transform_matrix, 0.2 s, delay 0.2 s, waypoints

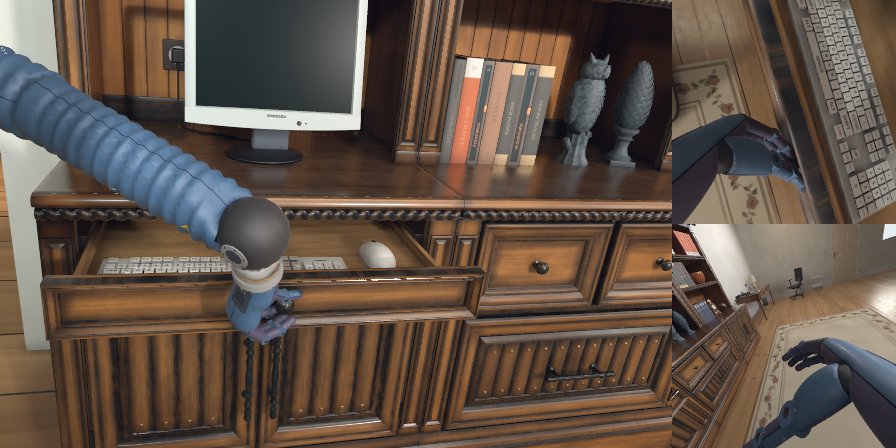R 608 -46 365, 17 82 -54, 97 -25 -8, 116, tips 15 -27 139, 23 111 142, 6 111 142, -11 111 137. L 505 690 34, 64 59 -50, 61 0 79, 22, tips 16 -18 145, 23 -52 143, 6 -57 142, -10 -49 137. Camera 369 -43 455, 25 90 -35, 97 -24 9
right matrix: 0.199 0.966 0.167 0.608 0.511 -0.248 0.823 -0.046 0.836 -0.078 -0.543 0.365; gripper: 0.116; thumb: 0.015 -0.027 0.139; index: 0.023 0.111 0.142; middle: 0.006 0.111 0.142; ring: -0.011 0.111 0.137
left matrix: -0.465 0.612 0.640 0.505 0.810 0.001 0.587 0.690 0.358 0.791 -0.496 0.034; gripper: 0.022; thumb: 0.016 -0.018 0.145; index: 0.023 -0.052 0.143; middle: 0.006 -0.057 0.142; ring: -0.010 -0.049 0.137

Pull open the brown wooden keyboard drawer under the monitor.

right matrix: 0.200 0.966 0.166 0.608 0.510 -0.248 0.824 -0.046 0.837 -0.080 -0.542 0.366
left matrix: -0.463 0.613 0.641 0.505 0.811 0.001 0.585 0.613 0.357 0.790 -0.498 0.032; gripper: 0.008; thumb: 0.017 -0.049 0.143; index: 0.019 -0.032 0.133; middle: 0.005 -0.048 0.138; ring: -0.010 -0.050 0.137
